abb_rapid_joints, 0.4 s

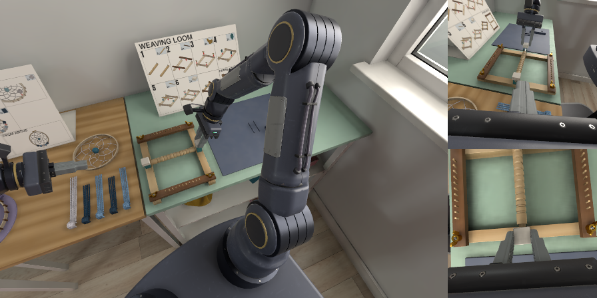R joints 13 31 -3 106 11 40 -102, 459 -229 75, 10 40 -91, 98 -22 1, 26. L joints 33 46 32 85 24 68 67, 505 122 181, -8 -91 -41, -100 9 0, 0. Torso joints 481. Base. Head -35 56. Camera 32 -40 702, 46 -32 -83, -57 -82 0
T_ROB_R: MoveAbsJ [12.6,30.7,-3.3,105.6,10.7,39.8,-101.9], vmax, fine, tool0;
T_ROB_R: g_MoveTo 26.1;
T_ROB_L: MoveAbsJ [33.5,45.9,31.9,85.4,23.6,67.9,66.7], vmax, fine, tool0;
T_ROB_L: g_MoveTo 0.0;
Set_torso [480.6];
Set_base [0.0,0.0,0.0];
Set_head [-34.9,55.9];

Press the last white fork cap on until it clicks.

T_ROB_R: MoveAbsJ [22.0,32.7,2.6,105.1,18.1,40.4,-111.8], vmax, fine, tool0;
T_ROB_R: g_MoveTo 0.0;
Set_base [0.0,0.1,0.0];
